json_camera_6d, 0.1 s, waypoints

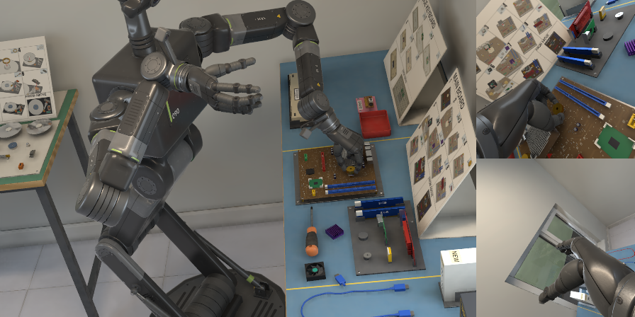R 29 -167 1550, 98 -17 -5, 7 63 -78, 96, tips 15 -12 123, 21 106 124, 4 106 125, -13 107 122, -28 104 102. L 330 29 2231, 16 79 59, -86 -18 48, 10, tips 16 -29 124, 15 -64 125, 7 -45 63, -10 -43 56, -22 -42 51. Base. Camera 1435, -16 -79 -59
{"right": {"position": [0.029, -0.167, 1.550], "rotation": [-0.162, -0.762, -0.627, 0.069, 0.626, -0.777], "gripper": 0.096, "thumb": [0.015, -0.012, 0.123], "index": [0.021, 0.106, 0.124], "middle": [0.004, 0.106, 0.125], "ring": [-0.013, 0.107, 0.122], "little": [-0.028, 0.104, 0.102]}, "left": {"position": [0.330, 0.029, 2.231], "rotation": [-0.483, 0.585, -0.652, -0.860, -0.177, 0.478], "gripper": 0.010, "thumb": [0.016, -0.029, 0.124], "index": [0.015, -0.064, 0.125], "middle": [0.007, -0.045, 0.063], "ring": [-0.010, -0.043, 0.056], "little": [-0.022, -0.042, 0.051]}, "base": [0.000, 0.000, 0.000]}

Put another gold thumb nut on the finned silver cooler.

{"right": {"position": [0.029, -0.167, 1.550], "rotation": [-0.164, -0.762, -0.626, 0.069, 0.624, -0.778], "gripper": 0.096, "thumb": [0.015, -0.012, 0.123], "index": [0.021, 0.106, 0.124], "middle": [0.004, 0.106, 0.125], "ring": [-0.013, 0.107, 0.122], "little": [-0.028, 0.104, 0.102]}, "left": {"position": [0.330, 0.028, 2.232], "rotation": [-0.696, 0.512, -0.503, -0.698, -0.318, 0.642], "gripper": 0.000, "thumb": [0.016, -0.043, 0.120], "index": [0.017, -0.053, 0.122], "middle": [0.006, -0.045, 0.063], "ring": [-0.010, -0.043, 0.056], "little": [-0.021, -0.042, 0.051]}, "base": [0.000, 0.001, 0.000]}
